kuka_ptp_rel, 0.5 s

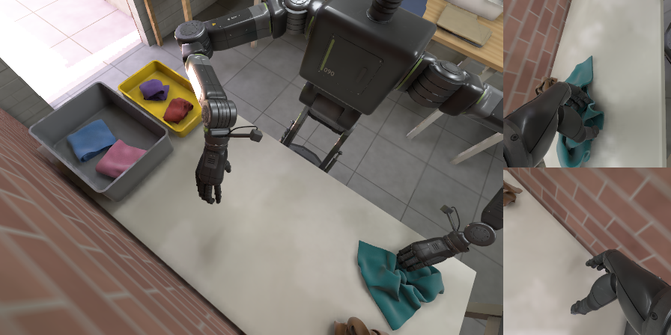R joints 76 39 -76 100 60 -64 46, 531 -93 214, -4 13 -99, 95 33 0, 88, tips 15 -6 124, 21 95 127, 4 99 125, -12 100 121, -28 98 106. L joints 102 105 -140 94 138 -26 -105, 278 545 21, 22 19 -96, -68 73 -1, 50, tips 15 -14 124, 21 -79 126, 4 -79 125, -12 -80 121, -27 -82 109. Torso joints 351. Base. Camera 713 95 892, -38 -21 -90, -60 79 7

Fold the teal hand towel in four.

R: GRIP(88.3)
L: PTP_REL {A1 0.03, A2 0.02, A3 -0.01, A4 -0.03, A5 0.04, A6 -0.05, A7 -0.06}
L: GRIP(45.0)
L: SET_thumb({thumb_x 0.0, thumb_y -5.3, thumb_z -0.5})
L: SET_index({index_x -0.2, index_y 1.8, index_z -0.1})
L: SET_middle({middle_x -0.1, middle_y 1.1, middle_z -0.1})
L: SET_ring({ring_x -0.1, ring_y 4.4, ring_z 0.0})
L: SET_little({little_x 0.1, little_y 4.5, little_z 0.0})
